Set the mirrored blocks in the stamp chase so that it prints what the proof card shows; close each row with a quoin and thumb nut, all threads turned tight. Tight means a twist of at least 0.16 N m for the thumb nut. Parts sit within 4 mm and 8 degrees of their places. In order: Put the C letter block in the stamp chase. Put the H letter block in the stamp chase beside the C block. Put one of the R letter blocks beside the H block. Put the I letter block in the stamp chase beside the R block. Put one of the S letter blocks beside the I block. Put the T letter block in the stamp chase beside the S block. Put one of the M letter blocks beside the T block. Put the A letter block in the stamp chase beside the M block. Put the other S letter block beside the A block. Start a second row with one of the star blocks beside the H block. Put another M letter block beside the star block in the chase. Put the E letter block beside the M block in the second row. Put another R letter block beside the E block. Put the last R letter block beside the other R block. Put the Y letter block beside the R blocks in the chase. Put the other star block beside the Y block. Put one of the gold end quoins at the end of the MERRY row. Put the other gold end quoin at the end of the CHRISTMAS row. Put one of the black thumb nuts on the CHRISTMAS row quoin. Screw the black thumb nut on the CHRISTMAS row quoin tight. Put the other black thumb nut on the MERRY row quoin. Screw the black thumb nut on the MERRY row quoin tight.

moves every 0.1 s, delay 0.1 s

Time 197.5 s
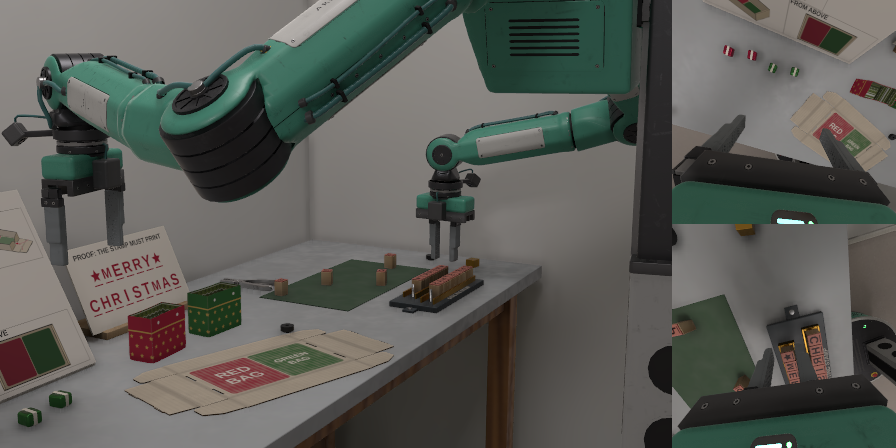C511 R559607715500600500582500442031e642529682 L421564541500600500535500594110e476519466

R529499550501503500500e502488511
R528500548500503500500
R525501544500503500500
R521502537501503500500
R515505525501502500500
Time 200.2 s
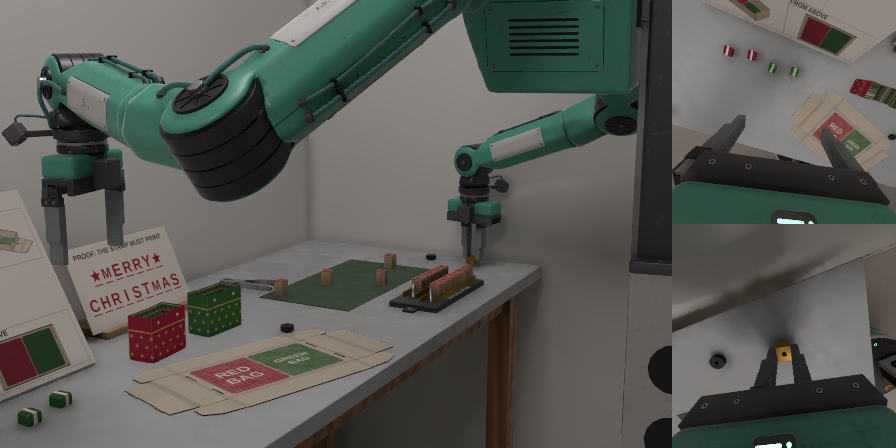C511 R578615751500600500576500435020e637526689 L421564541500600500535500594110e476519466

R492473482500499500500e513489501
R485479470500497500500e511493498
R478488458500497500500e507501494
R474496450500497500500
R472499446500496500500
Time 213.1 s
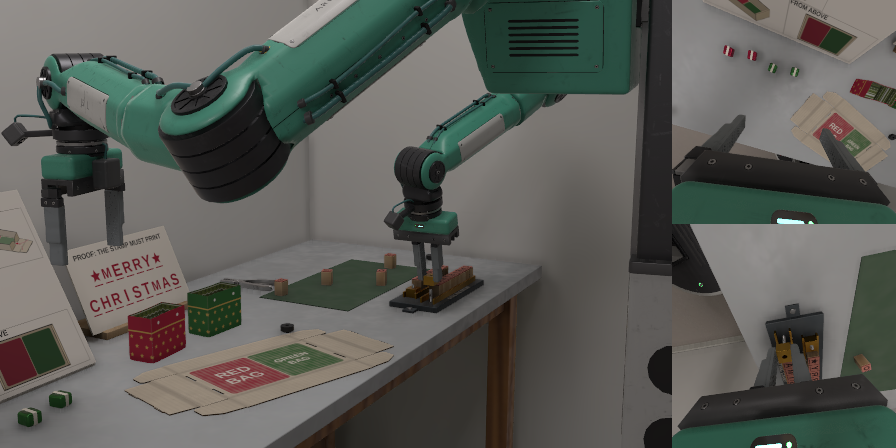C511 R545606668512597520414500551020e605513710 L421564541500600500535500594110e476519466

hold
R500499499
R499499499
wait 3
R501500499
R501503500
R501504500
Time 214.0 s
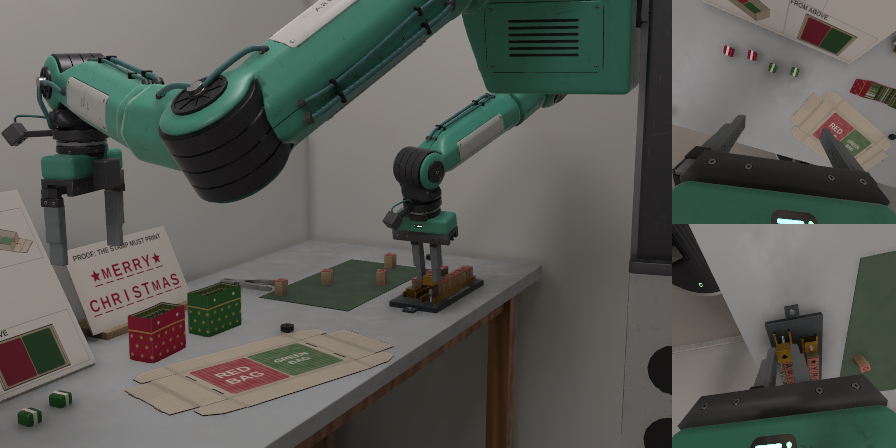C511 R545606668512597520414500551020e605514710 L421564541500600500535500594110e476519466

R501504500
R501504500
R501505500
R501505500
R501504499
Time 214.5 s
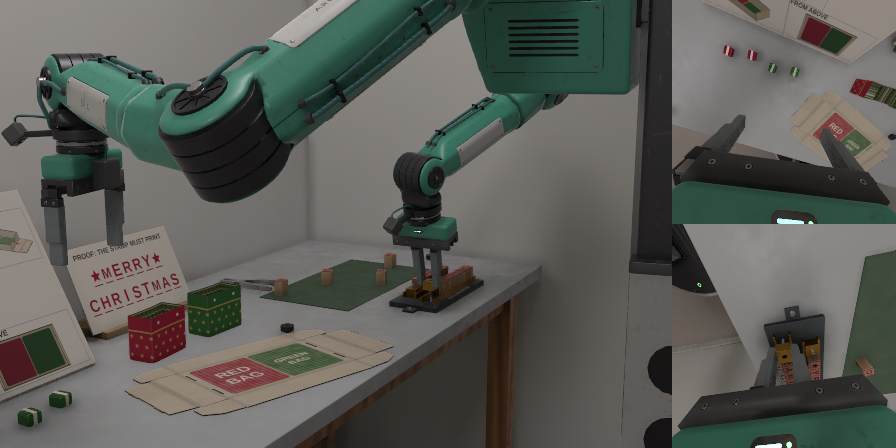C511 R545609669512597520414500551020e605515709 L421564541500600500535500594110e476519466

R501504499
R501504499
R501504500
R501504500
R501503500
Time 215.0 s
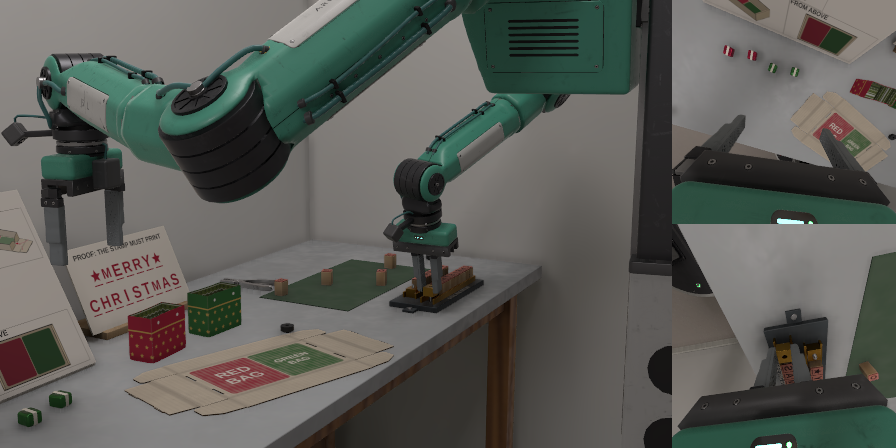C511 R545612668512597520414500551020e605516709 L421564541500600500535500594110e476519466

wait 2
R500499499
hold
R500500500
R501502500
R501504500
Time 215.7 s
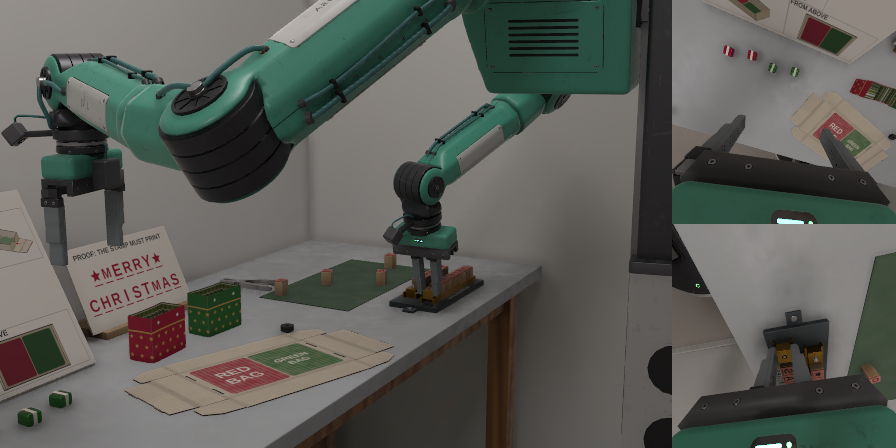C511 R545613669512597520414500551020e604517708 L421564541500600500535500594110e476519466

R501504499
R500503499500500500510
R500503499500500501508
hold
hold
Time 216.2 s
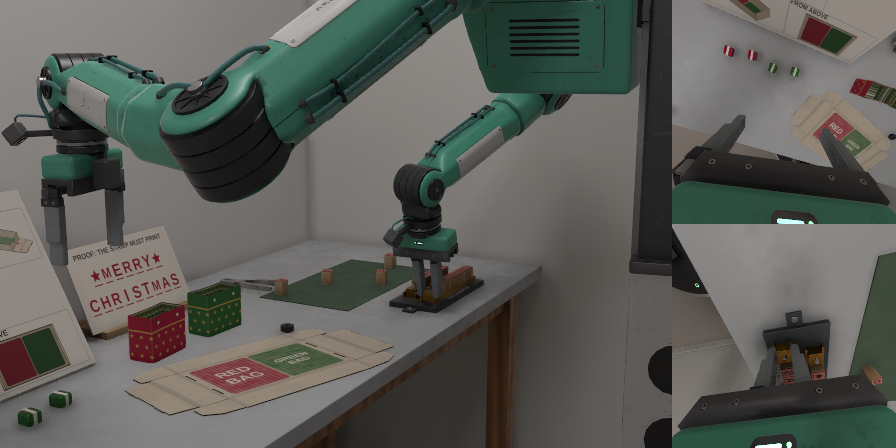C511 R545614669512597520414500551020e604517708 L421564541500600500535500594110e476519466

hold
hold
hold
hold
R502501499
R502497499
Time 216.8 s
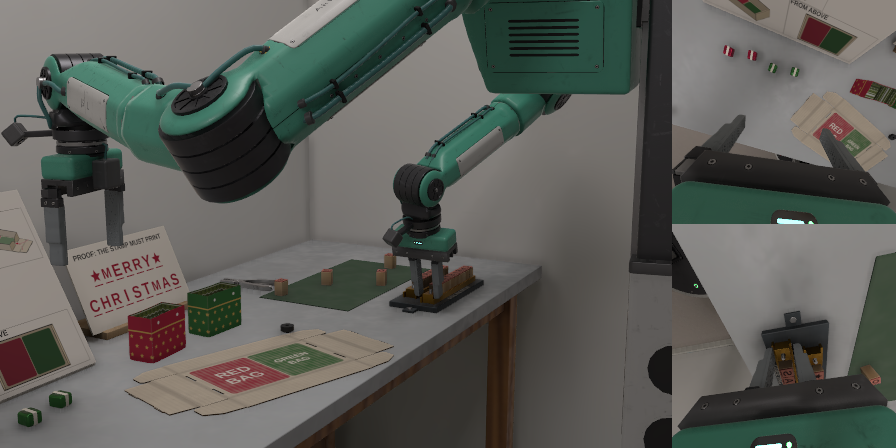C511 R545614669511597520414500551028e604517708 L421564541500600500535500594110e476519466

R502492499
R501487499
R496488497499497500500
R488493493498493501500
R475497486497487501505
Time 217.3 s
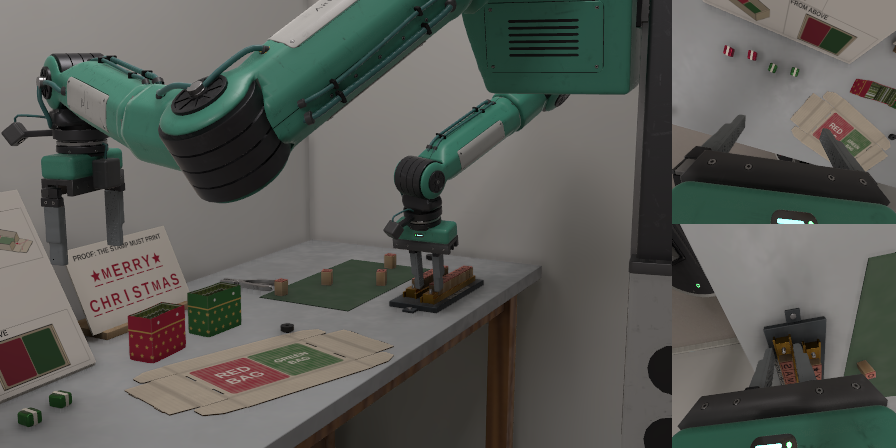C511 R544610668511598519413500549028e605515709 L421564541500600500535500594110e476519466

R462499479496480501500e471513494
R452499474495474502500
R446499471494471502500
R444499469494470501500
R444499469494470500500
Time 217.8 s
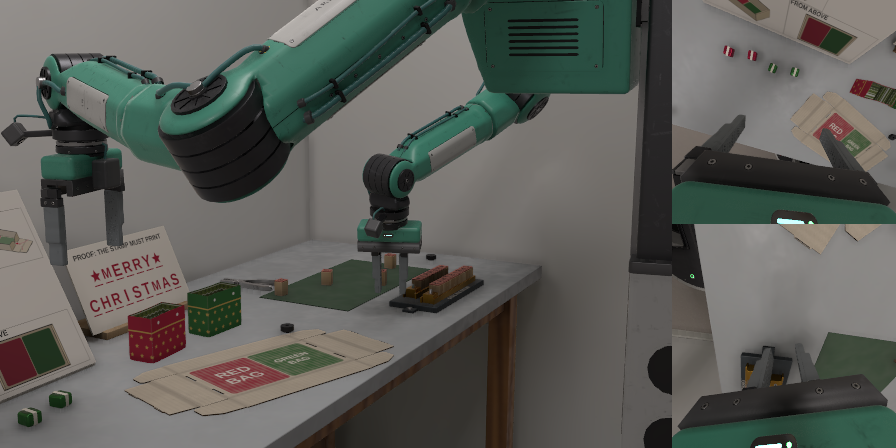C511 R523609657502599513401500512033e590522705 L421564541500600500535500594110e476519466

R445499469494470499500
R446499469494469499500
R447500470495470499500
R452501472496473499500
R461502478497478499500
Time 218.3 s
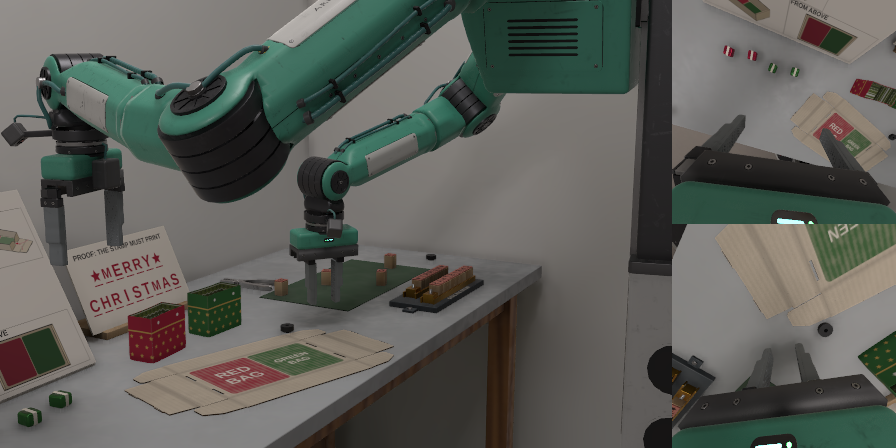C511 R493610641499600503410501457033e563527696 L421564541500600500535500594110e476519466

R473505485499485499500
R486506492500492500500
R495505497500496501500
R501503500
hold
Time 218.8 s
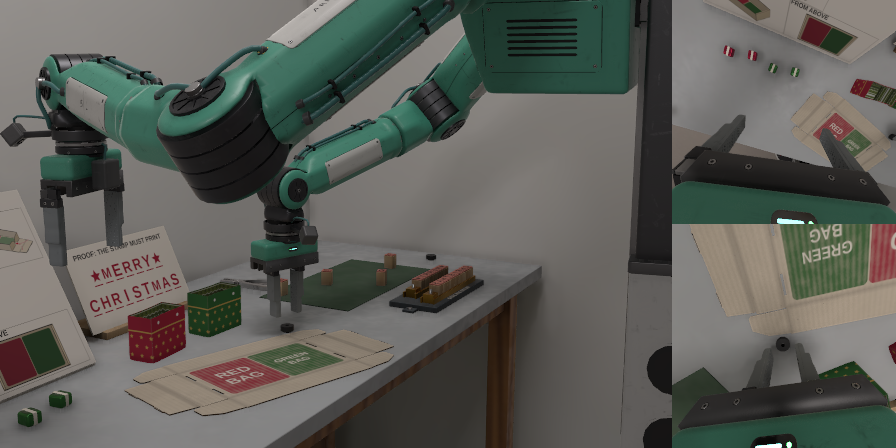C511 R480612634500600500423501436033e550528688 L421564541500600500535500594110e476519466

hold
hold
R501500500500504500500
R502500500500507500500
R503502499500510500500
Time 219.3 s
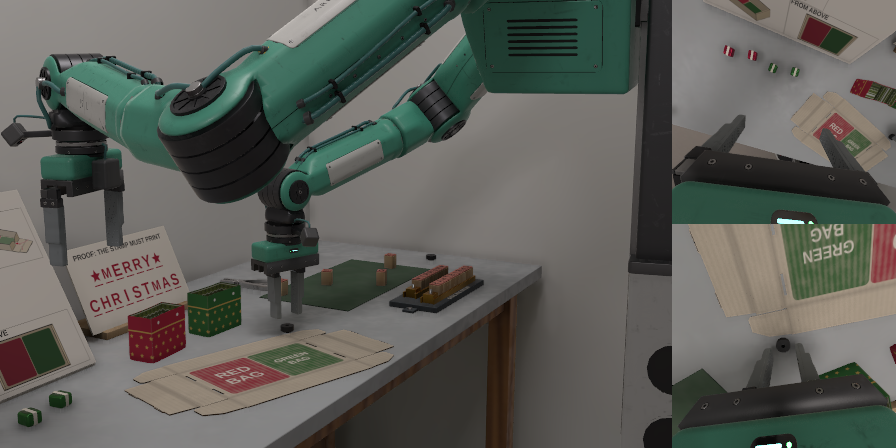C511 R480613634500600500422500437033e550528688 L421564541500600500535500594110e476519466

R502506499500511500500
R502511499500508500500
R502513500500504500500
R501511500
R501508500500500501467
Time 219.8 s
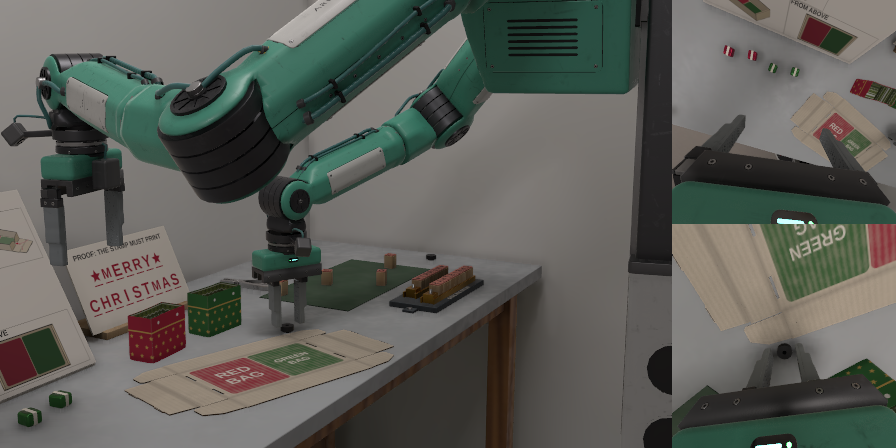C511 R481617633501600500414501450033e552531685 L421564541500600500535500594110e476519466

R501504501
R501501501
hold
R501499500
R501493500
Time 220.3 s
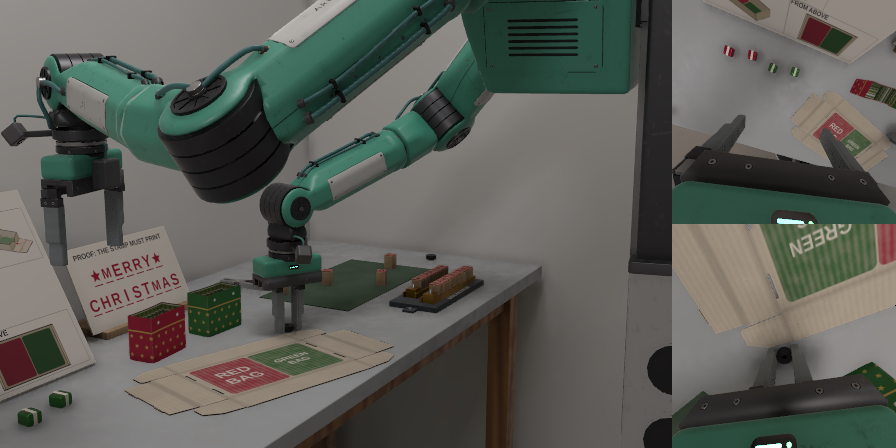C511 R481620633500600500414500450022e552532685 L421564541500600500535500594110e476519466

R502486501
R507478504500502500500
R516475508500505500500
R529479515500509500500
R542487522500512500500
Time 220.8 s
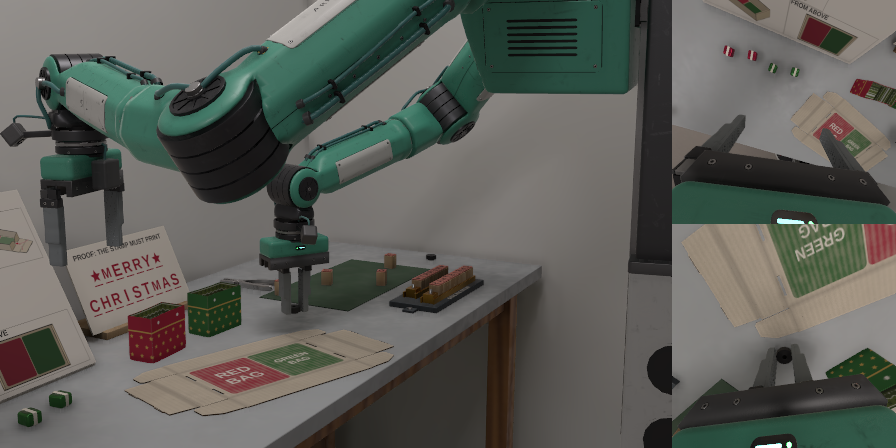C511 R485610636500600500411500454022e555529689 L421564541500600500535500594110e476519466

R552494528499515500500
R556498531499517500500
R558500531500517499500
R558500531500517499500
R557500531500517500500
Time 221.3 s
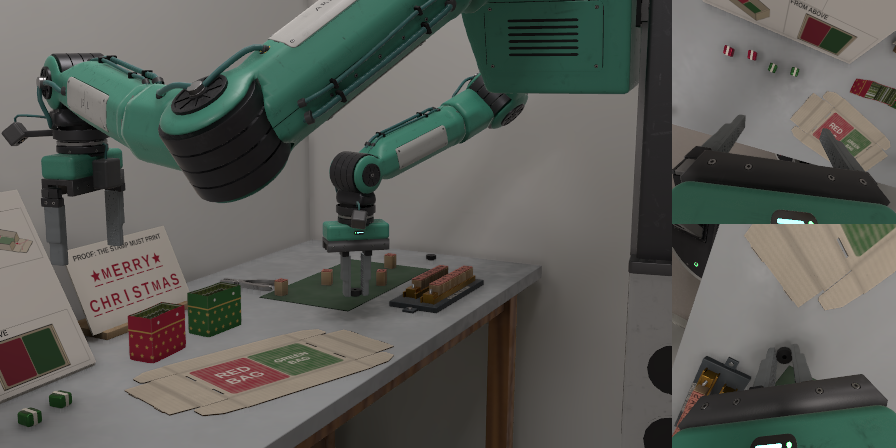C511 R513608651500600500402500481022e580523704 L421564541500600500535500594110e476519466

R557500531500517500500
R554500528500516500500
R549499526500515500500
R537499519500511500500
R525500513500507499500
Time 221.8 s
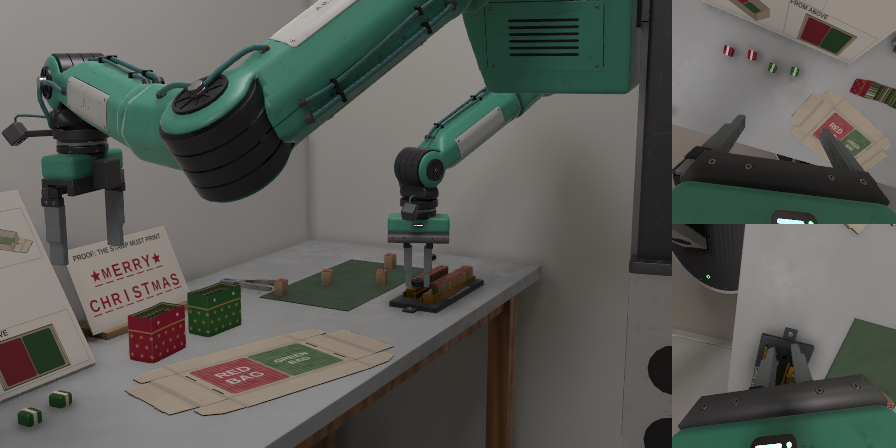C511 R541608666500600500401500511022e606508713 L421564541500600500535500594110e476519466

R512500506500504499500
hold
hold
hold
hold
R501501499
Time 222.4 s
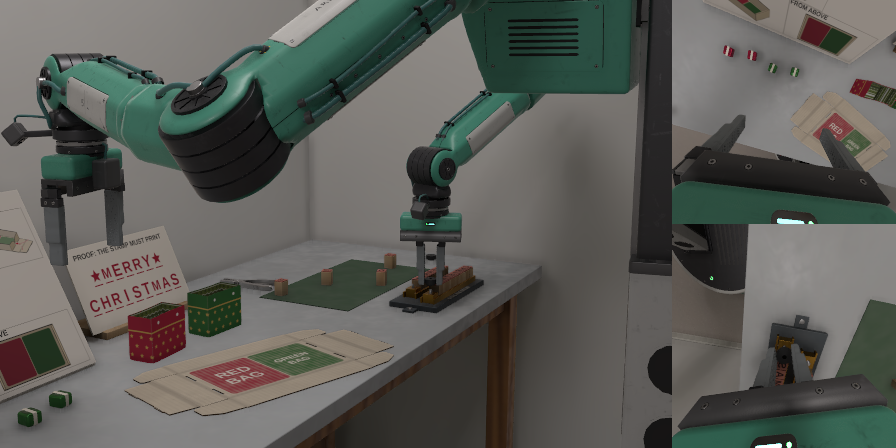C511 R546608669500600500401500516022e610504714 L421564541500600500535500594110e476519466

R501503499500499500500
R501504500500498500500
R501504500
R501504499
R501504499
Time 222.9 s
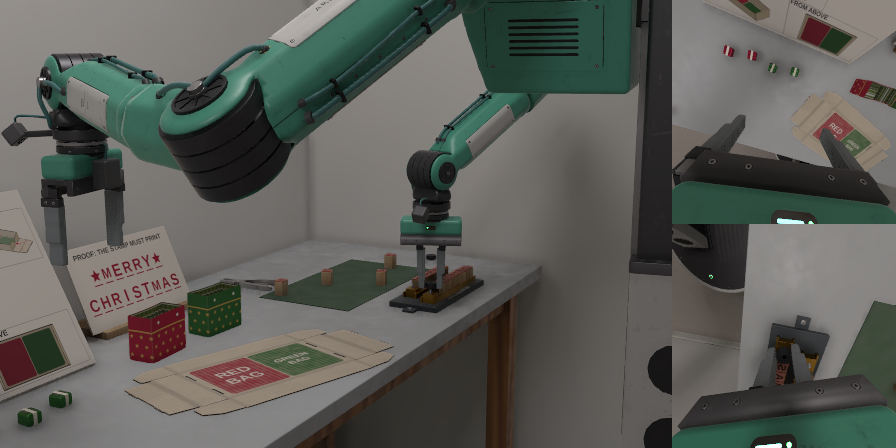C511 R546610669501600500401501515022e610505714 L421564541500600500535500594110e476519466

R501504499
R501503500
R501503499
hold
R501499500
hold
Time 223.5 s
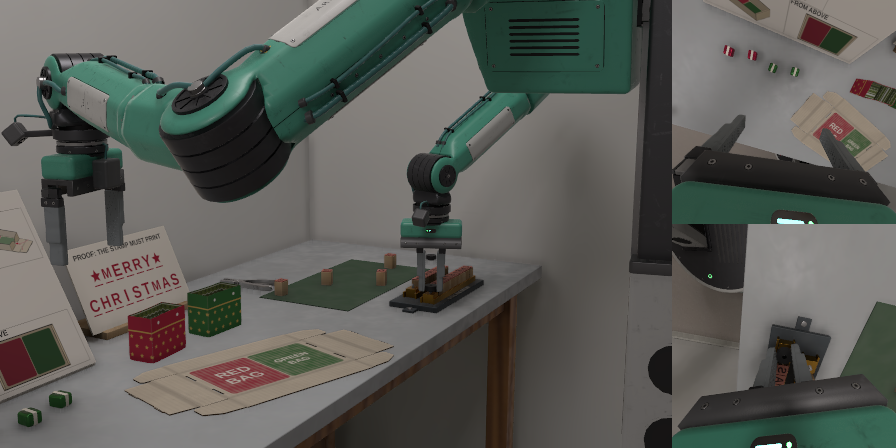C511 R546611669500600500401500514022e610506713 L421564541500600500535500594110e476519466

hold
hold
hold
hold
R501500499500509500505
R500500500500521500500
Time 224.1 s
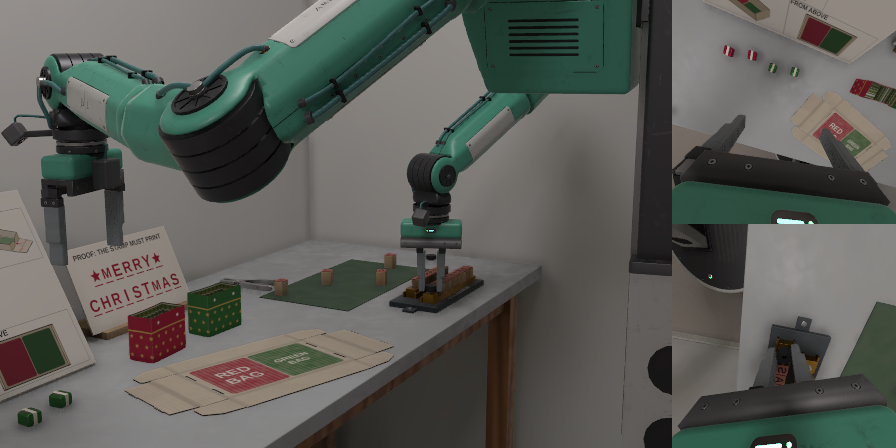C511 R546611669500600500401500514022e610506713 L421564541500600500535500594110e476519466

R500499500500538500500
R500499500500550501500
R500499500500543500500
R500500500500526500510
R500500498501501500505
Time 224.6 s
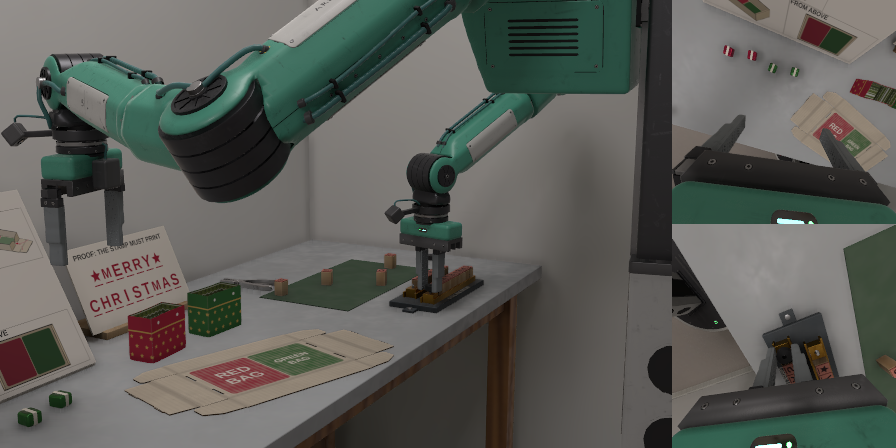C511 R545611669500600500430500571022e613508712 L421564541500600500535500594110e476519466

R499500496501480500500
R499499496500466500500
R501500497500458500500
R503499498500455500500
R504499498500456500500
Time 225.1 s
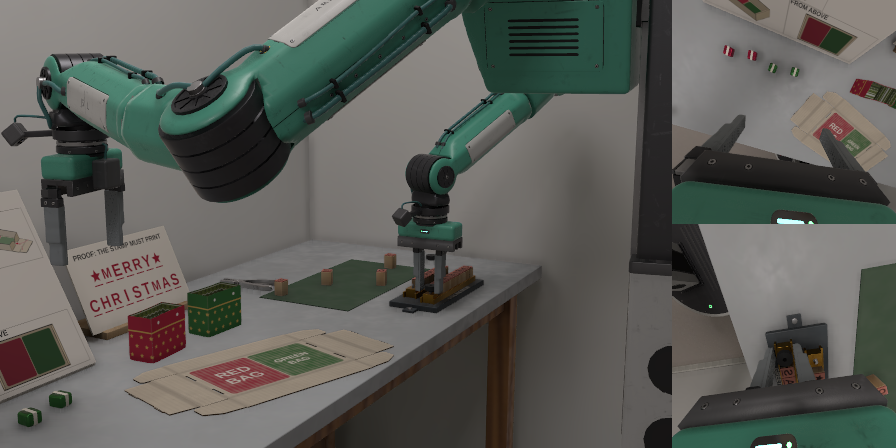C511 R545612668500600500409500542027e611508712 L421564541500600500535500594110e476519466

R504499499500461500500
R503499499500472500491
R501499500500498500500
R499499500500525500500
R498499501500545500500
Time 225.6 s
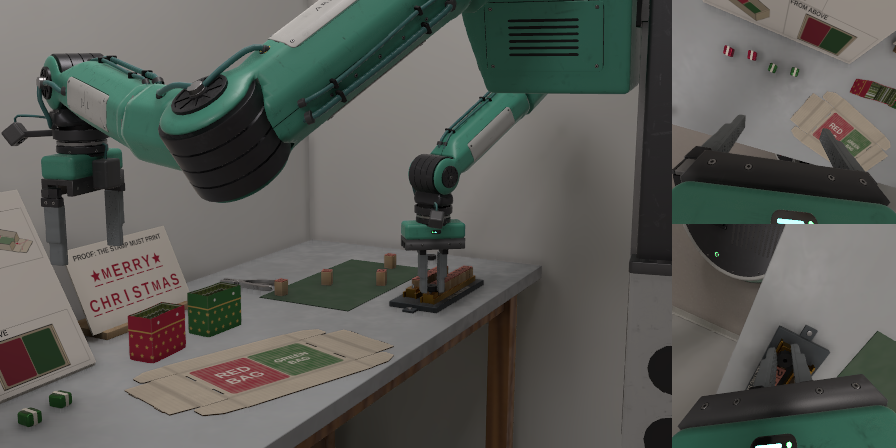C511 R546612667500600500400500490021e609506714 L421564541500600500535500594110e476519466

R497499501500555500500
R497499502500559500496
R498499503500559501500
R499499503500551501500
R500499502500538500510e503504497
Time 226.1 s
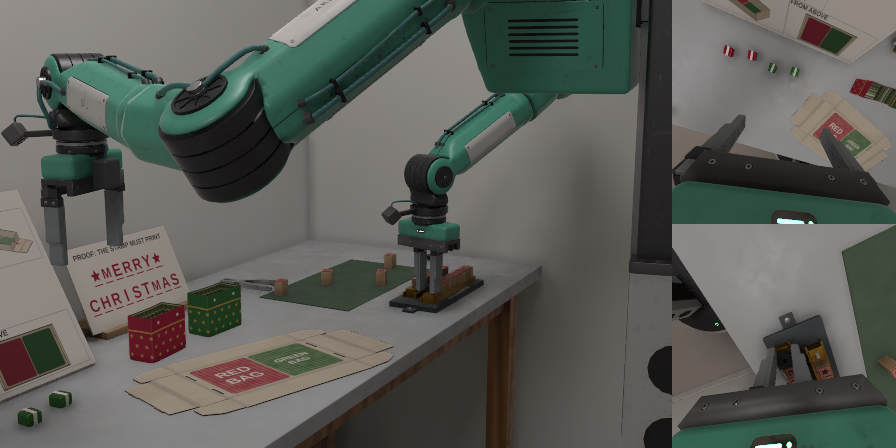C511 R544612668500600500435500576021e613510711 L421564541500600500535500594110e476519466

R501499500500507500506
R501499498500477500500
R502500497501456500500
R503499497501445500500
R504499497500441500500
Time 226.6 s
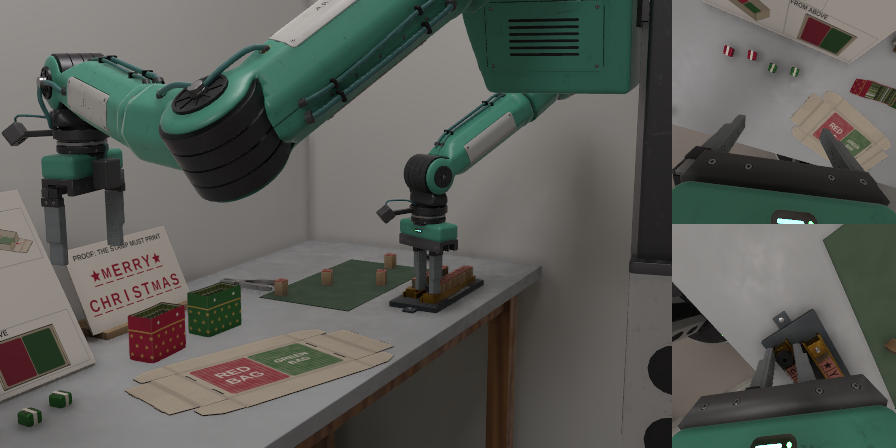C511 R544612668500600500433500574027e612510711 L421564541500600500535500594110e476519466

R505499498500442500500
R505499498500449500500
R504499499500462500490
R501500500500493500500
R498499500500523500500
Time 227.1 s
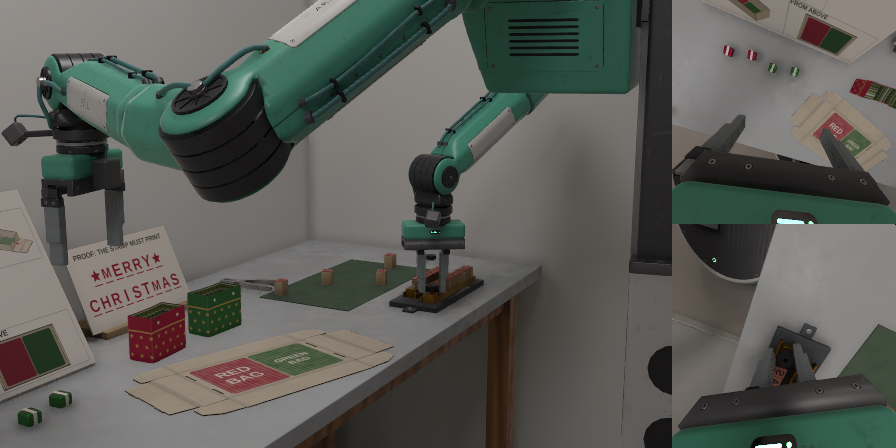C511 R546612667500600500401500489026e609505714 L421564541500600500535500594110e476519466

R498499500500545500500
R497499501500555500500
R497499502500559500494
R498499503500558501500
R499499503500551501500e505505496
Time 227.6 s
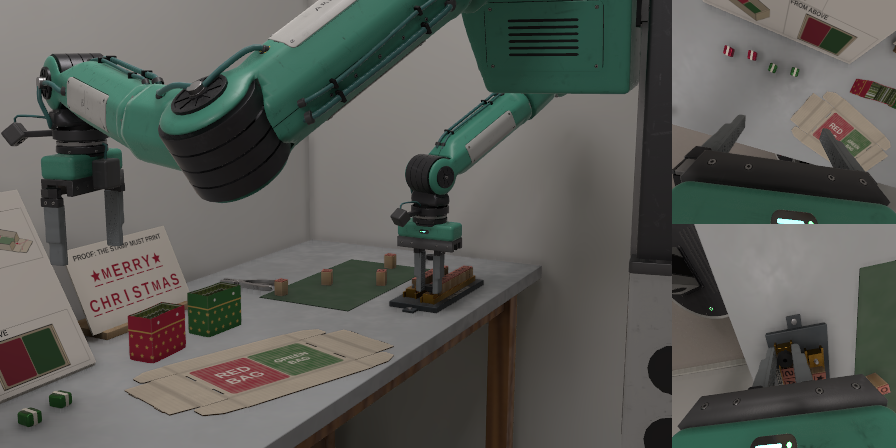C511 R545612668500600500421500561023e612509711 L421564541500600500535500594110e476519466

R500499502500541500500
R501499501500523500500
R501499500500508500500
hold
hold
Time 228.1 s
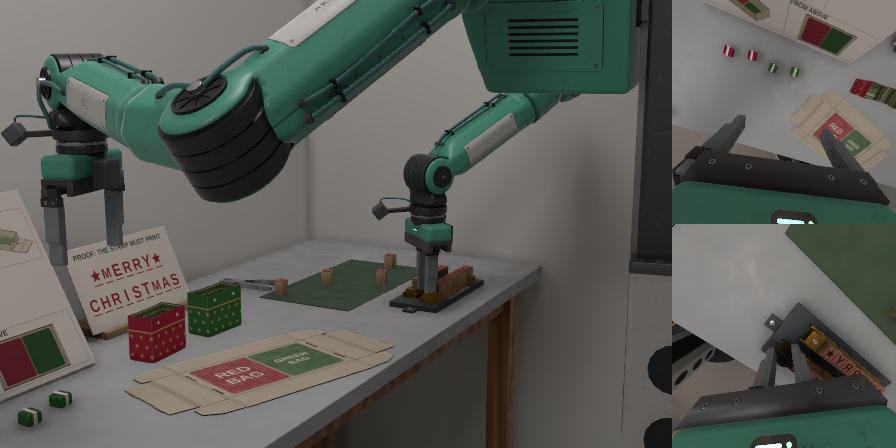C511 R544612669500600500469500595023e614511710 L421564541500600500535500594110e476519466

R502499499500484500510
R503499498500467500505
R503499497500453500500
R503499497501445500500
R503499497501441500500
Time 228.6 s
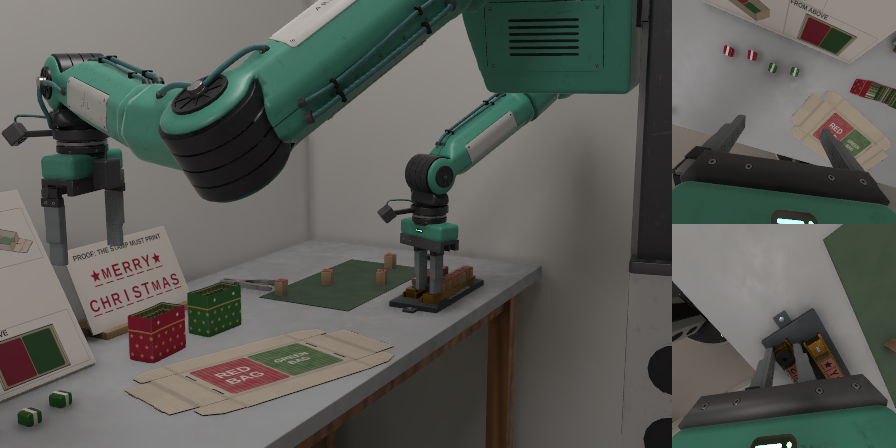C511 R545612668500600500433500574028e612509711 L421564541500600500535500594110e476519466

R504499497500442499500
R504500498500449499500
R503500500500462500490
R501499500500492500500
R499499500500524500500
